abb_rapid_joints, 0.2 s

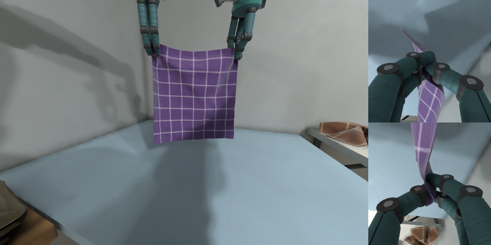R joints 116 62 -60 86 91 -103 50, 579 -197 289, 25 -1 -97, 97 0 25, 0, tips 0 0 144, 12 3 147, -12 1 147. L joints 148 44 -107 76 -60 77 55, 579 43 295, 26 -1 -97, 97 0 26, 0, tips 0 1 144, 12 -1 146, -12 -1 147. Torso joints 424. Base. Head -5 15. Camera 195 -8 186, 96 -9 -26, -9 -100 0
T_ROB_R: MoveAbsJ [115.8,62.5,-60.3,86.1,91.2,-102.6,50.2], vmax, fine, tool0;
T_ROB_R: g_MoveTo 0.0;
T_ROB_R: Set_thumb [0.0,-0.4,143.9];
T_ROB_R: Set_index [11.5,3.0,146.9];
T_ROB_R: Set_middle [-11.5,1.1,146.6];
T_ROB_L: MoveAbsJ [147.7,43.8,-106.8,75.6,-60.3,77.5,54.9], vmax, fine, tool0;
T_ROB_L: g_MoveTo 0.0;
T_ROB_L: Set_thumb [0.0,1.5,144.2];
T_ROB_L: Set_index [11.5,-1.4,145.9];
T_ROB_L: Set_middle [-11.5,-0.8,146.9];
Set_torso [423.8];
Set_base [0.0,0.0,0.0];
Set_head [-5.1,14.9];

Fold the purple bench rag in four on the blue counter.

T_ROB_R: MoveAbsJ [115.8,62.4,-60.4,86.1,91.1,-102.6,50.2], vmax, fine, tool0;
T_ROB_R: Set_thumb [0.0,24.7,126.6];
T_ROB_R: Set_index [11.5,-18.9,133.5];
T_ROB_R: Set_middle [-11.5,-20.7,133.2];
T_ROB_L: MoveAbsJ [147.7,43.8,-106.8,75.6,-60.3,77.5,55.0], vmax, fine, tool0;
T_ROB_L: Set_thumb [0.0,-25.0,125.7];
T_ROB_L: Set_index [11.5,19.5,132.8];
T_ROB_L: Set_middle [-11.5,22.0,132.8];
Set_head [-5.2,14.9];
